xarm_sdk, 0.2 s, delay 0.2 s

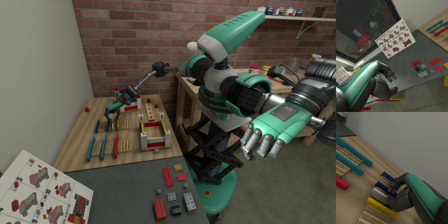R 640 -240 820, 14 -3 -99, 97 -17 15, 13, tips 15 33 123, 24 61 125, 6 62 125, -10 40 66, -21 39 60. L 336 475 1108, 0 0 -100, -100 1 0, 16, tips 15 -31 124, 24 -62 125, 6 -62 125, -10 -40 66, -22 -39 60. Base. Camera 652 649 1385, -34 -78 -52, -92 38 3
right.set_servo_cartesian([640.5, -239.8, 819.5, 171.6, 0.2, 80.1])
right.set_gripper_position(116)
right.move_thumb(15.3, 33.4, 123.5)
right.move_index(23.5, 61.2, 124.8)
right.move_middle(6.5, 61.7, 124.7)
right.move_ring(-9.6, 40.2, 65.7)
right.move_little(-21.4, 38.7, 59.5)
left.set_servo_cartesian([336.3, 475.4, 1108.2, -179.8, -0.1, -90.8])
left.set_gripper_position(138)
left.move_thumb(15.2, -31.5, 123.8)
left.move_index(24.2, -61.9, 125.2)
left.move_middle(6.1, -62.3, 125.0)
left.move_ring(-10.1, -39.7, 66.2)
left.move_little(-21.5, -38.7, 59.8)
base.move(0.0, 0.0, 0.0)

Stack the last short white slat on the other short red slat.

right.set_servo_cartesian([640.5, -239.8, 813.2, 171.6, 0.2, 80.1])
right.set_gripper_position(142)
right.move_thumb(15.2, 31.1, 124.3)
right.move_index(23.3, 61.4, 125.0)
right.move_middle(6.5, 62.1, 124.8)
right.move_ring(-9.7, 40.8, 66.2)
right.move_little(-21.2, 38.6, 59.6)
left.set_servo_cartesian([336.2, 475.4, 1108.2, -179.8, -0.1, -90.8])
left.set_gripper_position(139)
left.move_thumb(15.2, -31.4, 123.8)
left.move_index(24.2, -61.1, 125.3)
left.move_middle(6.1, -62.4, 125.0)
left.move_ring(-10.1, -39.8, 65.8)
left.move_little(-21.1, -38.7, 59.4)
